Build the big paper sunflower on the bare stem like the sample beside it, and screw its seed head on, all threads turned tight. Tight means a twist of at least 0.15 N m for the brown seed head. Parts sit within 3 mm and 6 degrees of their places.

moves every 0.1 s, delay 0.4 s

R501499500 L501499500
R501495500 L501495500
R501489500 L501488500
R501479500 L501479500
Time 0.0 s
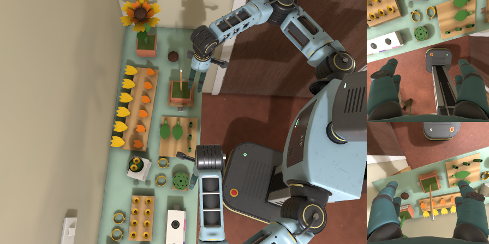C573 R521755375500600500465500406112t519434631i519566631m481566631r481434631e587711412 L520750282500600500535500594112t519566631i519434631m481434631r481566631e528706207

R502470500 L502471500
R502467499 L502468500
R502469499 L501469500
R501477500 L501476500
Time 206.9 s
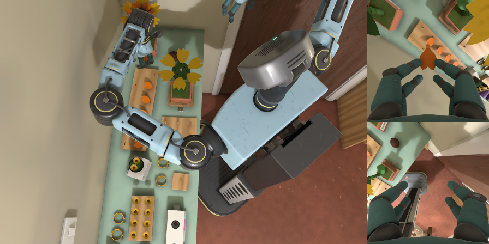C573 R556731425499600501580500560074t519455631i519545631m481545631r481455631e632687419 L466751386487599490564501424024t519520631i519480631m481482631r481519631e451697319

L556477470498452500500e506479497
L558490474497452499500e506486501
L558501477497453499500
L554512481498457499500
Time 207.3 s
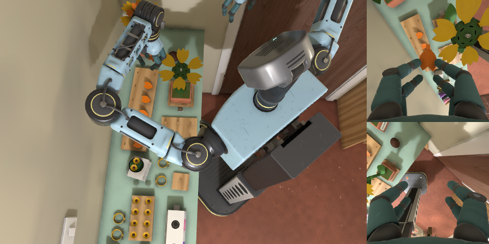C573 R556730425499600501580500560074t519455631i519545631m481545631r481455631e632687419 L480735375493598484593501464024t519520631i519480631m481482631r481519631e451687315

L548520485498463499500
L536524489499473499500
L525525493499483498500
L514522496500491499500
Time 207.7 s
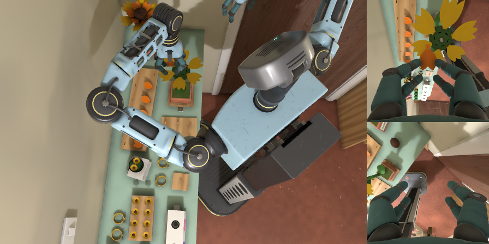C573 R556731425499600501580500560074t519455631i519545631m481545631r481455631e632687419 L499734367502598481599501516024t519520631i519480631m481482631r481519631e453682315

L506517497
L502510498
L500505499
L500502499
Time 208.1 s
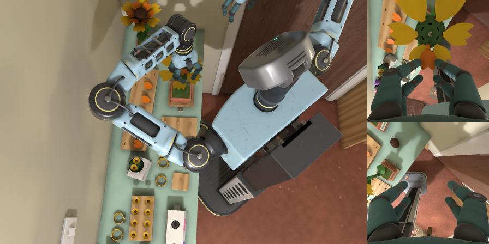C573 R556731425499600501580500560074t519455631i519545631m481545631r481455631e632687419 L509742365508598481592501540024t519520631i519480631m481482631r481519631e454684318

hold
hold
hold
hold
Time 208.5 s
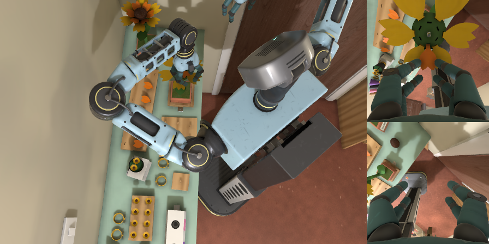C573 R556731425499600501580500560074t519455631i519545631m481545631r481455631e632687419 L509745365508598481591500541024t519520631i519480631m481482631r481519631e454685318

L500500498
L501502498
L501503498
L500503499
L500504499
L500505499
L500507498500501500500
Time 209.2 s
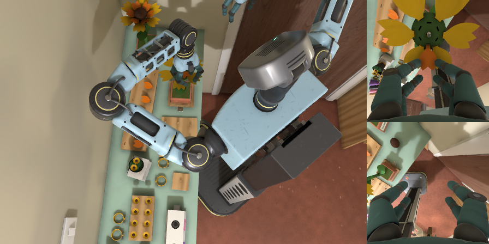C573 R556731425499600501580500560074t519455631i519545631m481545631r481455631e632687419 L509746365508598481591500541024t519520631i519480631m481482631r481519631e454685318

L499507498500503499500
L499507498
L499506499
L500504499500500500500
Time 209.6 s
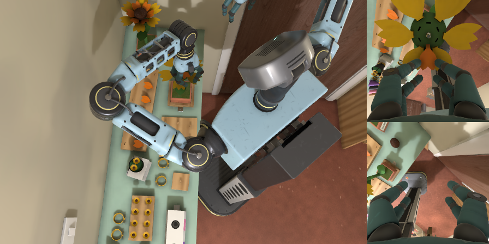C573 R556731425499600501580500560074t519455631i519545631m481545631r481455631e632687419 L509747365508598481591500541024t519520631i519480631m481482631r481519631e454686319

L500503499
hold
hold
hold
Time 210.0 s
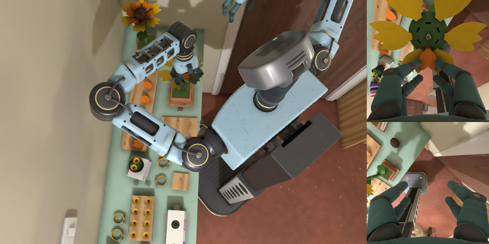C573 R556731425499600501580500560074t519455631i519545631m481545631r481455631e632687419 L509749365509598481592500539024t519520631i519480631m481482631r481519631e453687319

hold
hold
Lt500499500i500501500
Lt500499500i500499500
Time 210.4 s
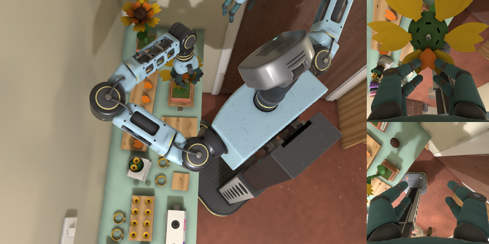C573 R556731425499600501580500560074t519455631i519545631m481545631r481455631e632687419 L509750365508598481592500539024t519520631i519480631m481482631r481519631e453687319

Lt500502500i500498500m500498500r500502500
Lt500504500i500497500m500496500r500503500
Lr500503500
Lt500502500i500499500m500497500
Lm500498500r500502500
hold
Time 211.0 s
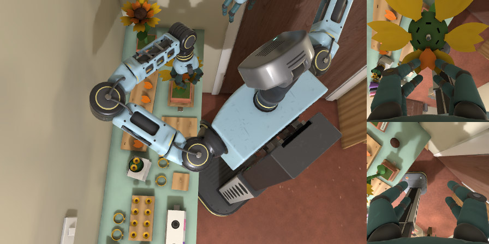C573 R556731425499600501580500560074t519455631i519545631m481545631r481455631e632687419 L509750365508598481592500539028t519522632i519478631m481481631r481520631e453687319

L500495498m500499500
L500487498
L498479499500501500500
L494476501500502500500
L485477505501506501500e501491495
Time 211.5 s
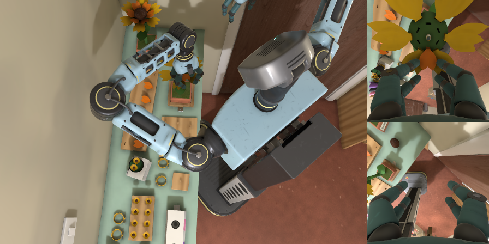C573 R556731425499600501580500560074t519455631i519545631m481545631r481455631e632687419 L509750365508598481592500539031t519524632i519477631m481478631r481523631e453687319

L472480510502511501500e499494493
L458485516503519501500e496499492
L447491520504526501500e494506493
L439497523505531501500e493509493
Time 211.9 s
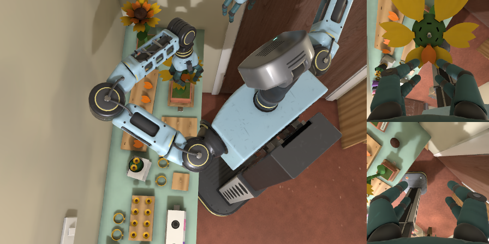C573 R556731425499600501580500560074t519455631i519545631m481545631r481455631e632687419 L507743365508598481593500537031t519524632i519477631m481477631r481523631e453685318

L436503524506534501500e493511493
L435509525506536501500e494513496
L436516524506537500500e494515496
L439523523506538500500
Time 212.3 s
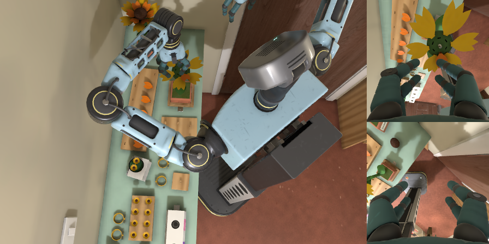C573 R556731425499600501580500560074t519455631i519545631m481545631r481455631e632687419 L492739372503599483599499512031t519524632i519477631m481477631r481523631e452685315

L442530522507539499500
L448538520507540498500
L455547518507541497500
L465555514507543496500
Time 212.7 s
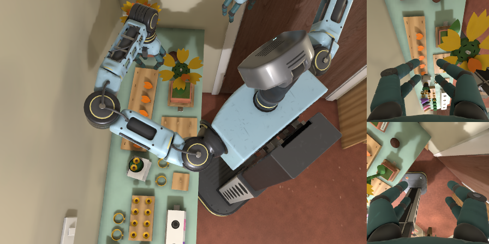C573 R556731425499600501580500560074t519455631i519545631m481545631r481455631e632687419 L468744382498600490594499466031t519524632i519477631m481477631r481523631e450690313

L476562510507544496500e497529502
L488566505506545495500
L499569500505545495500
L509568497504543494500
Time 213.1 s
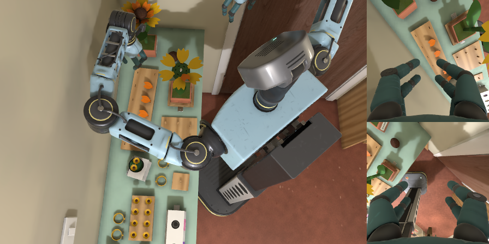C573 R556731425499600501580500560074t519455631i519545631m481545631r481455631e632687419 L455757388500600497573498432031t519524632i519477631m481477631r481523631e448699313

L516566494503541494500
L518559493502536494500
L519550493501530495500
L516539494501522496500e506518508
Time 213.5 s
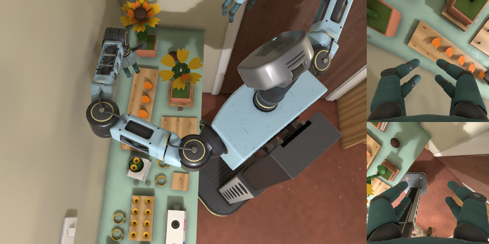C573 R556730425499600501580500560074t519455631i519545631m481545631r481455631e632687419 L453779390506600501530499405031t519524632i519477631m481477631r481523631e447709314

L511529496501515498500
L506519498501508499500
L502510498
hold
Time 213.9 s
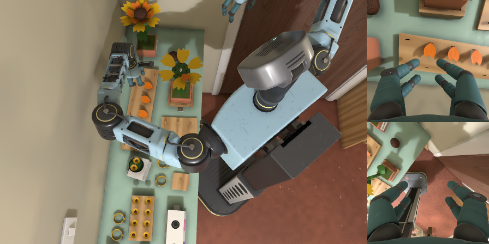C573 R556731425499600501580500560074t519455631i519545631m481545631r481455631e632687419 L459797388512599499494499400031t519524632i519477631m481477631r481523631e449718316

L500501499
L500500499500500500500
hold
hold
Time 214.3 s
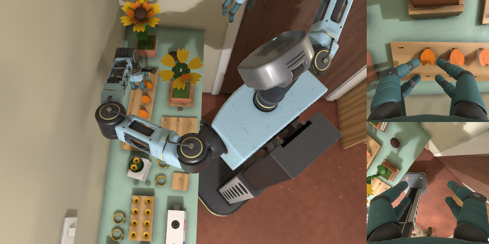C573 R556731425499600501580500560074t519455631i519545631m481545631r481455631e632687419 L460802388513599498487500401031t519524632i519477631m481477631r481523631e450720316

hold
L500505499t500502499i500497499m500497500r500503500
L501511499500500501500
L501515499t500502500i500497500
L501515499
L500511499
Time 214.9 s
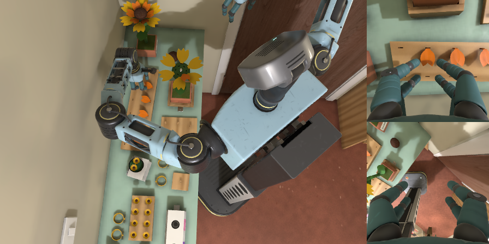C573 R556731425499600501580500560074t519455631i519545631m481545631r481455631e632687419 L460802388513599498486500401031t519524631i519477631m481477631r481523631e450720317

hold
L500502499
hold
hold
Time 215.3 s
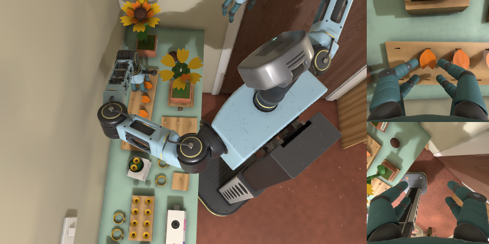C573 R556731425499600501580500560074t519455631i519545631m481545631r481455631e632687419 L460807388512599498486500401036t519526631i519474631m481474631r481526631e451723318

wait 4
Lt500494500i500505500m500505500r500495500
hold
Lt500494500i500505500m500505500
Lt500498500i500502500m500502500r500499500
Lt500498499i500503499m500503499r500498499
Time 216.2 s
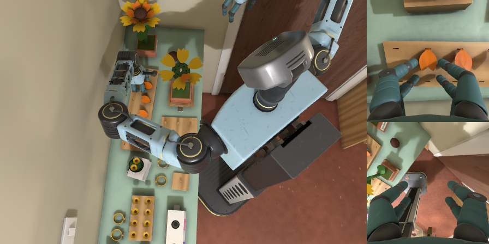C573 R556731425499600501580500560074t519455631i519545631m481545631r481455631e632687419 L460808388512599498486500401036t519526631i519474631m481474631r481526631e452723318

Lt500498499i500503499r500497499
L500496499r500498500
L500491499
L499483499m500501500
